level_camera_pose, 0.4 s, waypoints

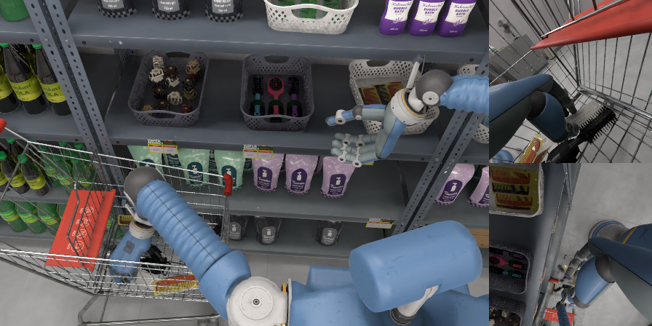R 263 942 861, -84 42 34, 39 91 -16, 44, tips 27 40 198, 37 109 199, 7 110 200, -22 111 194. L -452 1622 749, -4 100 1, 51 1 86, 29, tips 27 -47 198, 41 -99 199, 11 -105 200, -19 -68 91. Camera 2133, 0 78 62, 100 0 0
R566736465416542534539591484044t500500500i500500500m500500500r500500500 L387905437496600501551501586029t500500500i500500500m500500500r500500500

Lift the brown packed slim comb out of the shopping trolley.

L387904437492600501550503587013t500492498i500500499m500506498
